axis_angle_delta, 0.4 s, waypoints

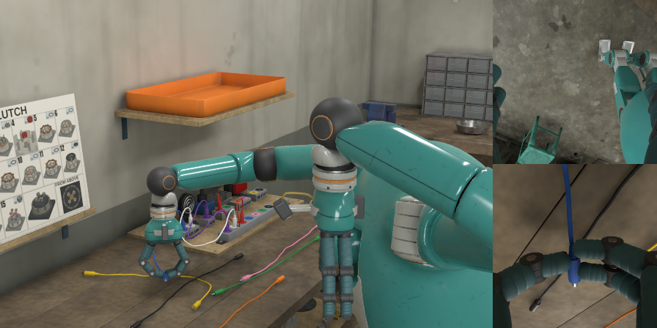R 540 -261 48, -2 16 -99, -98 -18 0, 3, tips 0 -12 130, 12 7 130, -12 9 131. L 232 370 325, 0 0 -100, 0 -100 0, 126, tips 0 75 145, 12 -74 147, -12 -74 147. Base. Camera 362 1281 752, -1 -96 -26, -100 1 0

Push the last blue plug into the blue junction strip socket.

right position: -3.7 2.2 3.5; rotation: 0.64 0.77 -0.03 0.8; gripper: 0.0; thumb: 0.0 1.5 -1.0; index: 0.0 -1.2 -0.7; middle: 0.0 -1.4 -0.8
left position: 0.0 0.0 0.0
base: -0.1 -0.1 -0.1
